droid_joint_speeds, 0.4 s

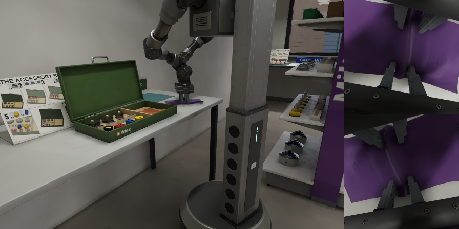R joints 69 2 -126 67 -47 1 14, 457 -65 16, -12 8 -99, 56 83 0, 28. L joints 53 1 -105 80 -60 -39 128, 381 -16 15, 13 -8 -99, -56 -83 0, 27. Torso joints 944. Base. Camera -723 967 391, 75 -59 -30, -62 -78 -2

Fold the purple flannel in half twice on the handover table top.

[0.00, 0.00, 0.00, 0.00, 0.00, 0.00, 0.00, 0.75, 0.00, 0.00, 0.00, 0.00, -0.01, 0.00, 0.01, 0.76, 0.000, 0.000, 0.000, 0.000]
